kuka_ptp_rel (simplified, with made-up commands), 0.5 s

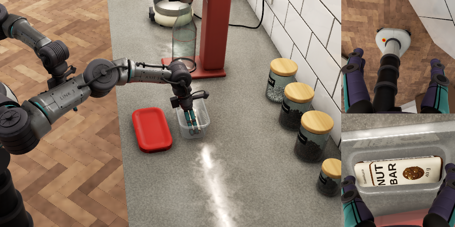R joints 101 5 -53 43 52 -61 97, 467 -373 932, 17 -17 -97, -71 -70 0, 83, tips 0 -61 89, 8 61 90, -8 64 88. L joints 105 6 80 100 104 79 2, 273 -37 962, 0 0 -100, 0 -100 0, 83, tips 0 50 96, 8 -49 97, -8 -49 97. Torso joints 329. Camera -383 -910 1813, 62 44 -65, 59 -81 1

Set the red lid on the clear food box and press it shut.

R: PTP_REL {A1 11.30, A2 -2.67, A3 -0.16, A4 7.42, A5 -2.79, A6 -3.75, A7 -7.53}
R: SET_thumb({thumb_x 0.0, thumb_y -3.0, thumb_z -1.4})
R: SET_index({index_x 0.0, index_y 2.7, index_z -1.3})
R: SET_middle({middle_x 0.0, middle_y 1.0, middle_z 0.0})
